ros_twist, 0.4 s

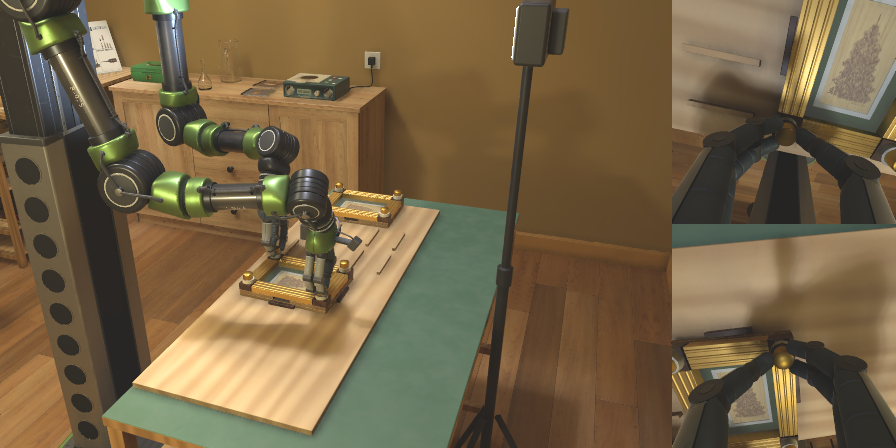R 547 -122 888, -2 -7 -100, -11 -99 7, 12, tips 0 -18 144, 12 11 145, -12 12 146. L 390 28 887, 0 7 -100, 0 -100 -7, 12, tips 0 19 144, 12 -9 145, -12 -11 145. Camera 888 -1212 1572, -25 87 -43, 96 27 -1

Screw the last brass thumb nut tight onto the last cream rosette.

right_twist: {linear: {x: 0.002, y: 0.000, z: 0.002}, angular: {x: 0.00, y: -0.02, z: -1.51}}
right_gripper: {position: 0.000}
right_thumb: {thumb_x: 0.000, thumb_y: 0.000, thumb_z: 0.000}
right_index: {index_x: 0.000, index_y: 0.000, index_z: 0.000}
right_middle: {middle_x: 0.000, middle_y: 0.000, middle_z: 0.000}
left_twist: {linear: {x: 0.000, y: -0.001, z: 0.002}, angular: {x: 0.01, y: -0.01, z: -1.48}}
left_gripper: {position: 0.000}
left_thumb: {thumb_x: 0.000, thumb_y: 0.000, thumb_z: 0.000}
left_index: {index_x: 0.000, index_y: 0.000, index_z: 0.000}
left_middle: {middle_x: 0.000, middle_y: 0.000, middle_z: 0.000}
